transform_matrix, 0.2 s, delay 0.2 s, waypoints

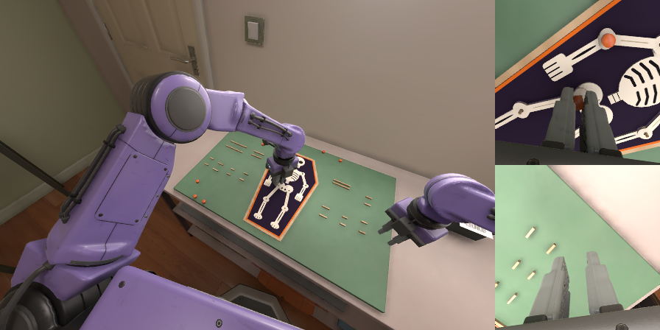R 400 -305 899, 0 0 -100, -78 -63 0, 22. L 528 22 852, 0 1 -100, 62 -78 -1, 12. Base. Head 16 50. Camera 124 21 1410, 61 18 -77, 28 -96 0
right matrix: 0.627 -0.779 -0.004 0.400 -0.779 -0.627 0.005 -0.305 -0.006 0.000 -1.000 0.899; gripper: 0.022
left matrix: 0.783 0.623 -0.001 0.528 0.623 -0.782 0.006 0.022 0.003 -0.006 -1.000 0.852; gripper: 0.012
base: 0.000 0.000 0.000
head: 0.286 0.877

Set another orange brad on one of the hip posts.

left matrix: 0.800 0.600 0.002 0.527 0.600 -0.800 0.000 0.016 0.001 0.001 -1.000 0.847; gripper: 0.000
